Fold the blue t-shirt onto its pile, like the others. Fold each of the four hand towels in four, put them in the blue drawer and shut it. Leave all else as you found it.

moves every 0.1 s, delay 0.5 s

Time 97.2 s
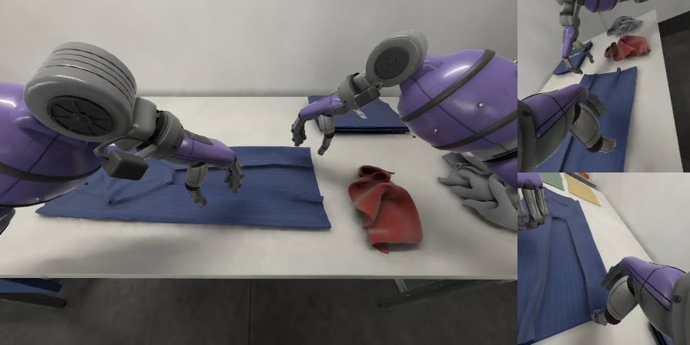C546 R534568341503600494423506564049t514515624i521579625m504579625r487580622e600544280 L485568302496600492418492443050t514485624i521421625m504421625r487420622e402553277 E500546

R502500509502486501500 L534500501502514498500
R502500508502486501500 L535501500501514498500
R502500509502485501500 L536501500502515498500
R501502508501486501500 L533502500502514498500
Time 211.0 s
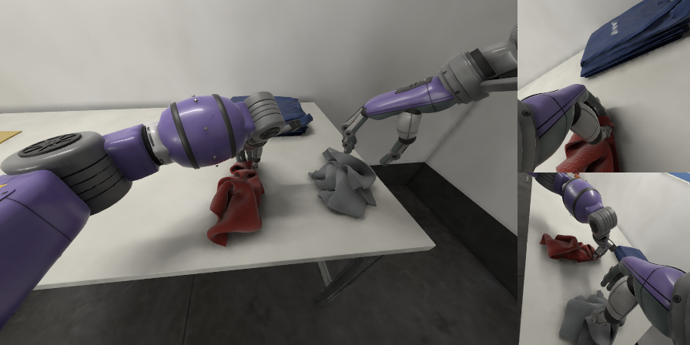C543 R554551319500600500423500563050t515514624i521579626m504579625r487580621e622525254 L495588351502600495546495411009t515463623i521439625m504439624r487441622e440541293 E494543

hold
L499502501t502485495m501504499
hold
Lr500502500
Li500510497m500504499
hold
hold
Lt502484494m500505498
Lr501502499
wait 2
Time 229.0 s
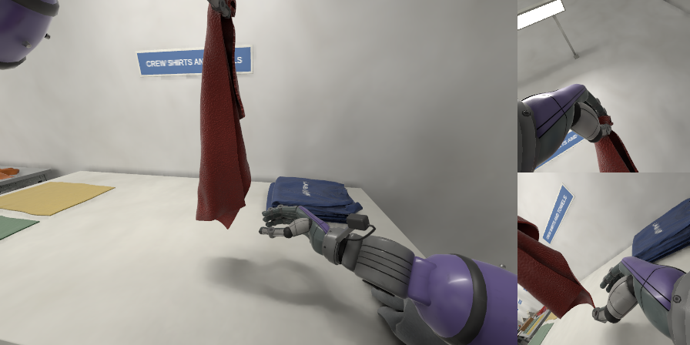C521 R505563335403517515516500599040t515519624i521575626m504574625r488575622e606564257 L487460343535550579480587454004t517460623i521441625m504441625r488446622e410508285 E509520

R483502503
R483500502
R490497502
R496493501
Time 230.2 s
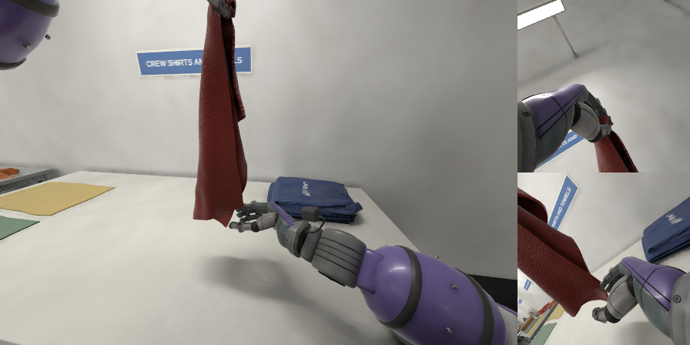C520 R489560338403518515515500599040t515519624i521575626m504574625r488575622e594568268 L487460343535550579480587454004t517460623i521441625m504441625r488446622e410508285 E509520

R500490500
R500490500
R500494500
hold
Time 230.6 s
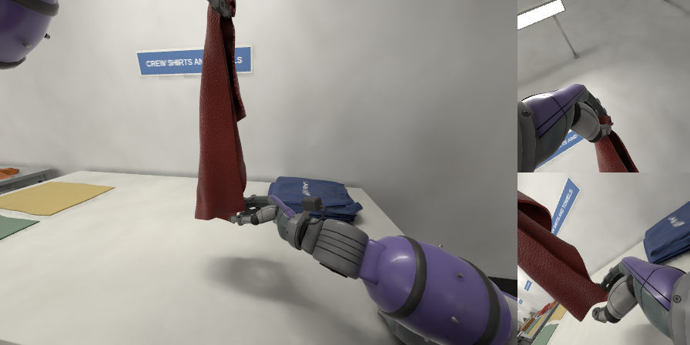C521 R489556338403518515515500599040t515519624i521575626m504574625r488575622e594566269 L487460343535550579480587454004t517460623i521441625m504441625r488446622e410508285 E509520

hold
hold
hold
hold
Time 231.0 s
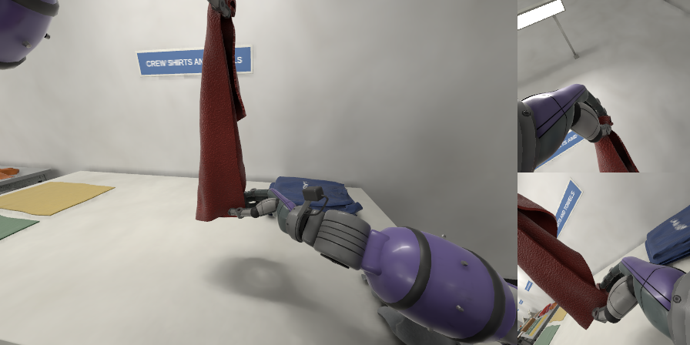C521 R489552338403518515515500599040t515519624i521575626m504574625r488575622e594563270 L487460343535550579480587454004t517460623i521441625m504441625r488446622e410508285 E509520

hold
hold
hold
hold
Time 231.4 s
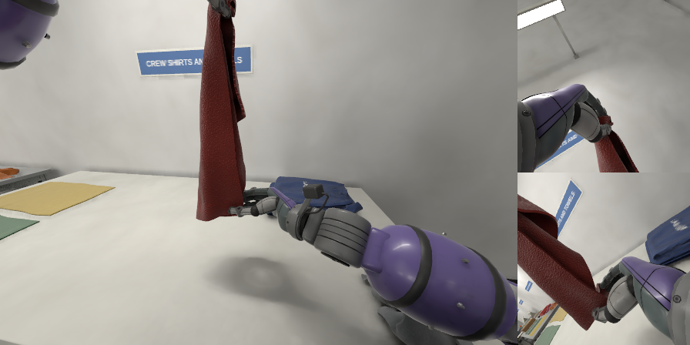C521 R489552338403518515515500599040t515519624i521575626m504574625r488575622e594563270 L487460343535550579480587454004t517460623i521441625m504441625r488446622e410508285 E509520

hold
hold
hold
hold
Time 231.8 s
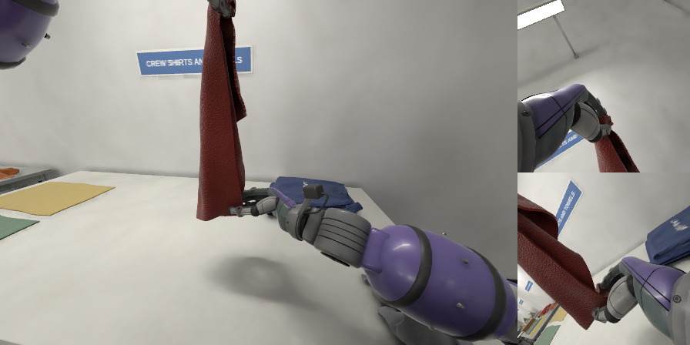C521 R489552338403518515515500599040t515519624i521575626m504574625r488575622e594563270 L487460343535550579480587454004t517460623i521441625m504441625r488446622e410508285 E509520

hold
hold
R500500499i500499500r500497500
Rt500505500i500496500m500499500r500494500
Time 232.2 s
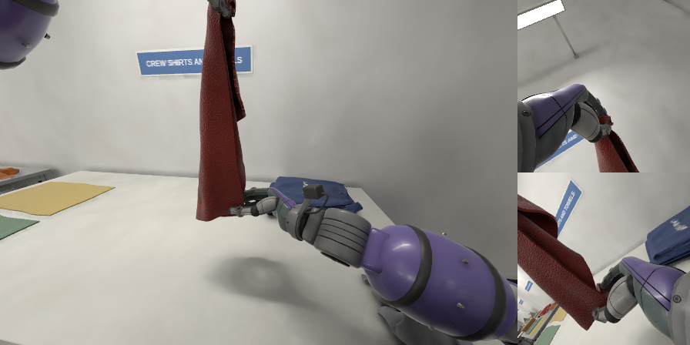C521 R489552338403518515515500599040t515519624i521575626m504574625r488575622e594563270 L487460343535550579480587454004t517460623i521441625m504441625r488446622e410508285 E509520

R500499498t500502500i500497500m500498500r500498500
R500499498t500505500i500494500m500495500r500496500
R500500498t500504500
R499500498t500504500i500495500m500495500r500495500
R499500498t500504500m500495500
R499500498t500505499i500496499m500498500r500494500
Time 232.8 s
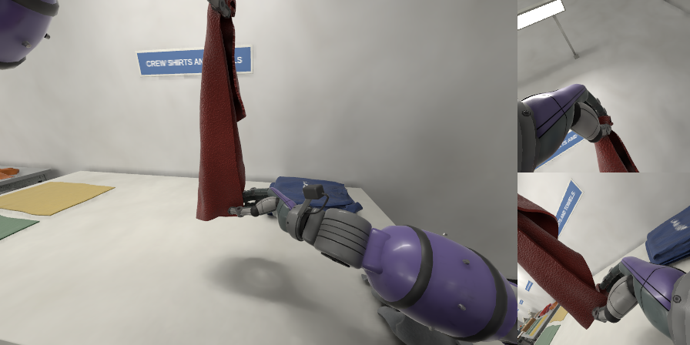C521 R489552338403518515515500599036t515522624i521572626m504573625r488571622e594563270 L487460343535550579480587454004t517460623i521441625m504441625r488446622e410508285 E509520

R500500498t501512497i500492498m500497499r500494500
R500500497t501517495i500489497m500496498
R500500497r500497500
R500499498m500497499r500498500
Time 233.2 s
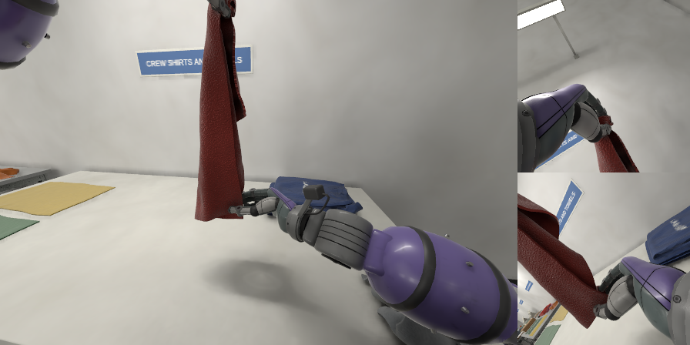C521 R489551337403518515515500599026t515526624i521566626m504568625r488567622e594563269 L487460343535550579480587454004t517460623i521441625m504441625r488446622e410508285 E509520

R500499498t500505499i500496499m500498500r500498500
Rm500498500r500498500
R500500498i500495499m500498500r500498500
R500500498t500506498i500494499m500497500r500498500
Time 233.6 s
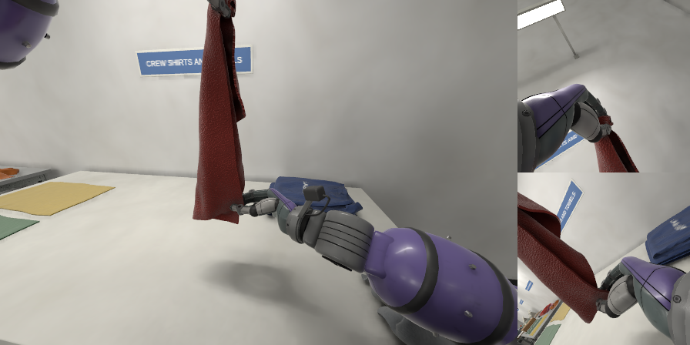C521 R489551336403518515515500599005t516540621i521557623m504563624r488561622e595564269 L487460343535550579480587454004t517460623i521441625m504441625r488446622e410508285 E509520

R499500498r500498500
R499499498t500507498i499493498r500498500
Rt500508498m500498500r500498500
Ri499493498r500498500
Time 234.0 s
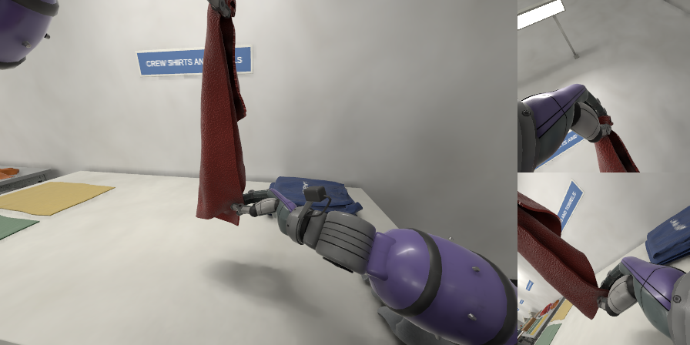C521 R489551335403518515515500599003t516541621i521557624m504561623r488559622e595564269 L487460343535550579480587454004t517460623i521441625m504441625r488446622e410508285 E509520

Rt501509497i500492497m500498500r500498500
Ri500491497m500498500
hold
Rr500499500
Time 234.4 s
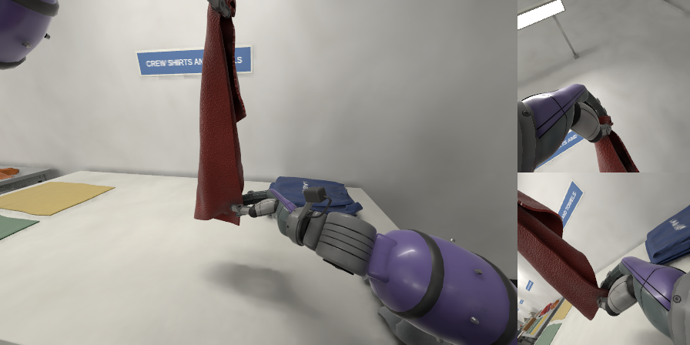C521 R488551334403518515515500599002t516541622i521557624m504559623r488556622e595564269 L487460343535550579480587454004t517460623i521441625m504441625r488446622e410508285 E509520

Rt501510497i499490497m500498499
Rr500499500
hold
Rt501511496i499489496r500499500
Rm500498500r500499500
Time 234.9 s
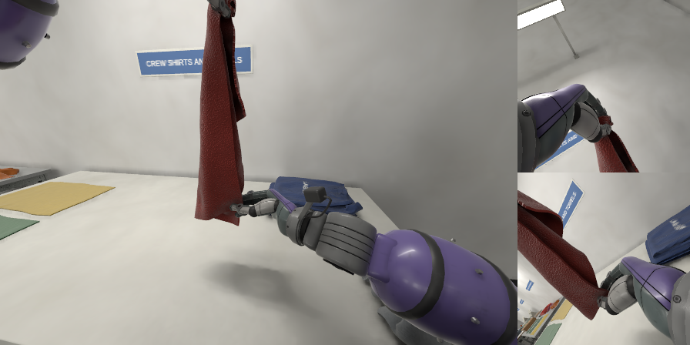C521 R488551334403518515515500599001t516541622i521557625m504557624r488554622e595564269 L487460343535550579480587454004t517460623i521441625m504441625r488446622e410508285 E509520

R501500500
R507498499500500499500r500499500 L499501500
R515495497499500497500m500498499e516483493 L499502500
R521493496499500496500e519478491 L499502500
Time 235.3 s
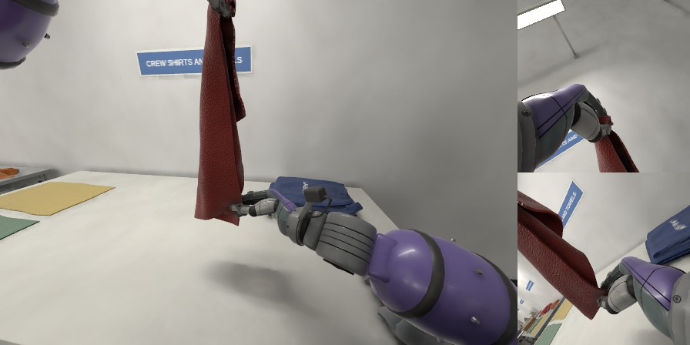C521 R488551334403518515515500599001t516541623i521557625m504556624r488553622e595564269 L487460343535550579480587454004t517460623i521441625m504441625r488446622e410508285 E509520

R522493497499500496500e519479489 L498503500
R521494497500500496500e516481489 L498503500
R521493497500500496500 L498503501
R521493497499500496500 L498503500
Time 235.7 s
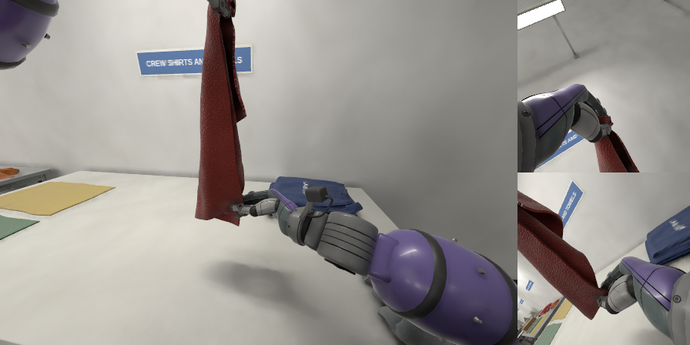C521 R490551334403518515515500599000t516541623i520557625m504556624r488552622e596563268 L487460343535550579480587454004t517460623i521441625m504441625r488446622e410508285 E509520

R521493497499499496500 L498503500
R521493497499499496500 L498503500
R521493497499500496500 L498503500
R521493497500500496500 L498503500
